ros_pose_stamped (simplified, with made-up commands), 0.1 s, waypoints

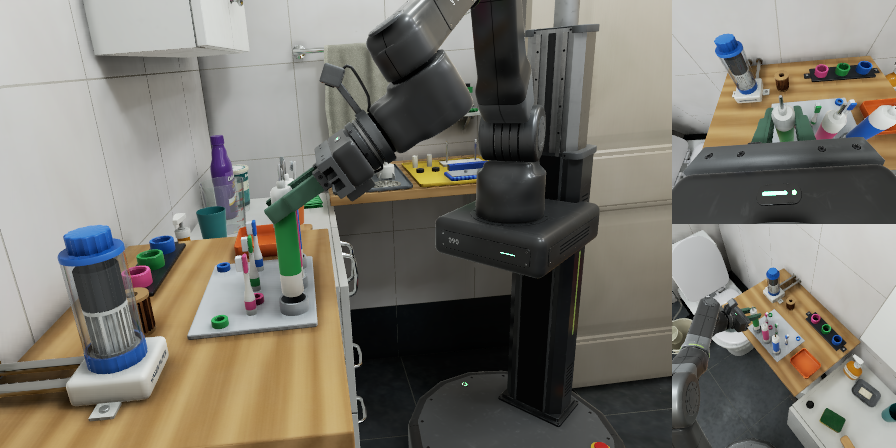R 714 41 147, 66 -55 -52, -64 -77 0, 27. Camera 1050 515 313, -64 -70 -32, -72 69 -7
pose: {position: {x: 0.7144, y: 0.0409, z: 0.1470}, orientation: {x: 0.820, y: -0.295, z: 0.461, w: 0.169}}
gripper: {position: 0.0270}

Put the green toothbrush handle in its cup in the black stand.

pose: {position: {x: 0.7230, y: 0.0015, z: 0.1989}, orientation: {x: 0.819, y: -0.295, z: 0.463, w: 0.168}}
gripper: {position: 0.0000}
